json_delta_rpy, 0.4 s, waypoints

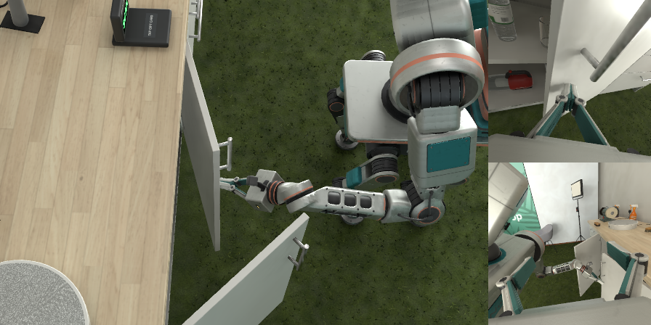R 416 -61 1149, -2 100 -7, 100 3 8, 144. L 617 340 602, 75 -38 -54, -40 -91 9, 0. Camera 600 1116 2196, -2 -47 -88, -100 -2 3

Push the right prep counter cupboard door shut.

{"right": {"position": {"x": 0.1, "y": -0.1, "z": -0.1}}, "left": {"position": {"x": 87.8, "y": 21.7, "z": 0.4}, "rotation": {"roll": 3.7, "pitch": -0.1, "yaw": 1.5}}}
